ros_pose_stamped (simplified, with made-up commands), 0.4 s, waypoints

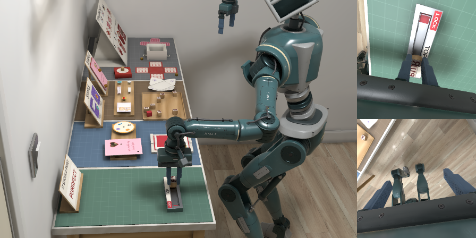R 382 -153 304, 0 0 -100, 0 -100 0, 110. L 165 700 56, 0 0 -100, 81 58 0, 21. Base. Camera -454 1845 1069, 41 -76 -51, -87 -49 4
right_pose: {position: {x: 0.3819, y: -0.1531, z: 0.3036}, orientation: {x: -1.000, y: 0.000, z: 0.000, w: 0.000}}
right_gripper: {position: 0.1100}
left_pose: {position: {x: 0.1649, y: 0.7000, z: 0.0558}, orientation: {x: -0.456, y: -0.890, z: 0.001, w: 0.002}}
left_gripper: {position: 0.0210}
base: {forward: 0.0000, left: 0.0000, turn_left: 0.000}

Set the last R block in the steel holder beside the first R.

left_pose: {position: {x: 0.1658, y: 0.7007, z: 0.0413}, orientation: {x: -0.456, y: -0.890, z: 0.001, w: 0.002}}
left_gripper: {position: 0.0129}
base: {forward: 0.0001, left: -0.0001, turn_left: 0.000}
